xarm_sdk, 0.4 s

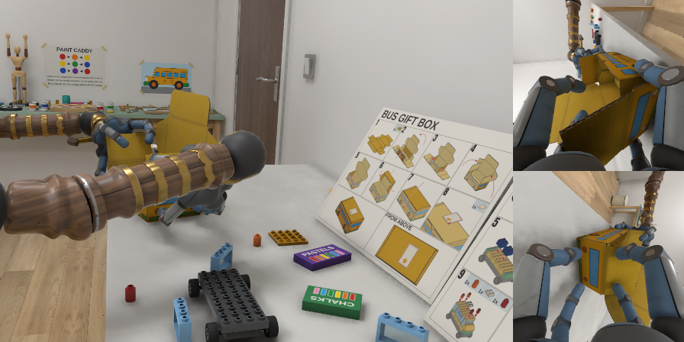R 606 -185 76, -1 89 -45, 67 34 66, 91, tips 0 -55 179, 55 1 179, 0 55 179, -55 0 179. L 601 67 105, 11 -98 -14, -67 3 -74, 122, tips 0 96 178, 45 0 177, 0 -45 177, -110 -6 177. Base. Camera 191 -1131 371, 53 82 -23, 84 -53 6
right.set_servo_cartesian([605.8, -185.2, 76.2, 124.4, -37.1, 158.5])
right.set_gripper_position(395)
right.move_thumb(0.0, -55.0, 178.8)
right.move_index(54.9, 0.5, 179.1)
right.move_middle(0.2, 55.5, 178.6)
right.move_ring(-55.0, -0.2, 179.1)
left.set_servo_cartesian([601.3, 67.0, 105.4, -100.6, -41.4, -166.5])
left.set_gripper_position(530)
left.move_thumb(0.0, 96.4, 178.4)
left.move_index(44.8, -0.2, 176.9)
left.move_middle(-0.1, -45.0, 177.1)
left.move_ring(-110.0, -6.3, 176.7)
base.move(0.0, 0.0, 0.0)

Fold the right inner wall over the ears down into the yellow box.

right.set_servo_cartesian([607.4, -147.8, 76.1, 144.1, -24.0, 146.8])
right.set_gripper_position(287)
right.move_thumb(0.0, -41.2, 178.8)
right.move_index(41.5, -0.2, 179.0)
right.move_middle(0.2, 41.6, 179.1)
right.move_ring(-40.5, -0.2, 179.1)
left.set_servo_cartesian([601.2, 66.7, 105.1, -100.3, -41.1, -166.7])
left.set_gripper_position(473)
left.move_thumb(-1.0, 91.9, 179.9)
left.move_index(46.0, -0.2, 177.7)
left.move_middle(-0.1, -47.2, 178.0)
left.move_ring(-100.4, 1.6, 180.7)
base.move(0.0, 0.1, 0.0)
